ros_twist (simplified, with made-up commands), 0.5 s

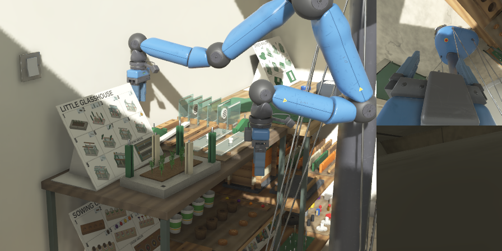R 661 -329 187, 0 0 -100, -40 -91 0, 35. L 212 251 134, 0 0 -100, 0 -100 0, 94. Base. Camera 301 1918 734, 7 -96 -28, -100 -7 1

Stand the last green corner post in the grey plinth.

right_twist: {linear: {x: 0.007, y: -0.006, z: -0.031}, angular: {x: 0.02, y: 0.02, z: -0.04}}
right_gripper: {position: 0.035}
left_twist: {linear: {x: 0.000, y: 0.000, z: 0.000}, angular: {x: 0.00, y: 0.00, z: 0.00}}
left_gripper: {position: 0.094}
cmd_vel: {linear: {x: 0.000, y: 0.000}, angular: {z: 0.000}}
